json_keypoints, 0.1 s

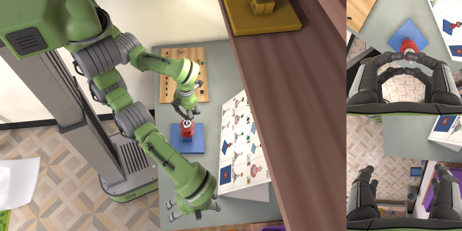R 192 -623 262, 0 0 -100, 98 -18 0, 126, tips 18 -74 147, 18 74 147, -18 74 147, -18 -74 147. L 325 -262 200, -1 1 -100, 36 -93 -1, 1, tips 19 9 131, 18 -8 131, -18 -7 130, -18 6 130. Base. Camera 110 -768 1062, 16 51 -85, 92 -38 -5
{"right": {"points": [192.2, -623.3, 382.1, 120.0, -609.7, 262.4, 263.6, -636.6, 261.8], "thumb": [18.4, -73.8, 146.7], "index": [18.4, 73.7, 146.7], "middle": [-18.4, 73.7, 146.7], "ring": [-18.4, -73.7, 146.7]}, "left": {"points": [326.1, -262.8, 320.0, 329.1, -271.2, 199.9, 321.7, -252.0, 200.1], "thumb": [18.6, 8.5, 130.6], "index": [18.4, -8.1, 130.7], "middle": [-18.4, -7.1, 129.9], "ring": [-18.4, 5.8, 130.2]}, "base": [0.0, 0.0, 0.000]}

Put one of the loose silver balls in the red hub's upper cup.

{"right": {"points": [192.0, -623.0, 382.2, 119.9, -609.3, 262.4, 263.5, -636.2, 261.9]}, "left": {"points": [324.5, -279.6, 321.0, 327.7, -289.0, 201.0, 321.1, -270.0, 201.1], "thumb": [18.6, 5.7, 128.9], "index": [18.4, -4.2, 128.6], "middle": [-18.4, -5.5, 128.7], "ring": [-18.4, 3.4, 129.1]}, "base": [0.1, 0.0, 0.000]}
